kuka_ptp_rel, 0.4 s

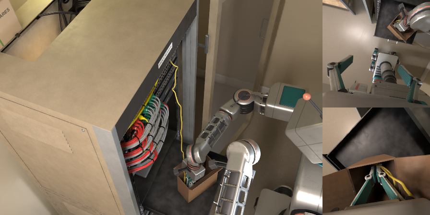R joints 94 -1 -98 74 112 -88 -138, 574 89 86, 6 11 -99, 87 -50 0, 3. L joints 134 45 -75 119 -102 141 -150, 357 218 468, 0 0 -100, 0 -100 0, 144. Torso joints 210. Camera 319 782 1645, 29 -54 -79, -91 -41 -6

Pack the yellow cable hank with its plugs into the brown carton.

R: PTP_REL {A1 -0.30, A2 -0.29, A3 0.04, A4 -0.58, A5 -0.20, A6 0.06, A7 -0.28}
R: GRIP(15.0)
